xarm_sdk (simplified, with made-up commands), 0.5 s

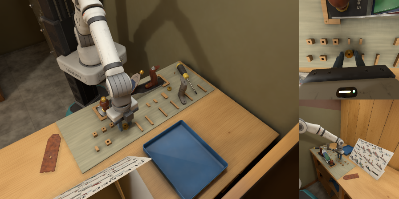R 561 -287 848, 0 0 -100, 22 98 0, 34. Camera 893 -594 1510, -38 54 -75, 81 58 1
arm.set_servo_cartesian([561.0, -287.2, 847.7, -179.8, 0.0, 167.5])
arm.set_gripper_position(261)

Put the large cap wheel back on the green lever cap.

arm.set_servo_cartesian([560.6, -287.6, 847.5, -179.8, 0.0, 167.5])
arm.set_gripper_position(144)
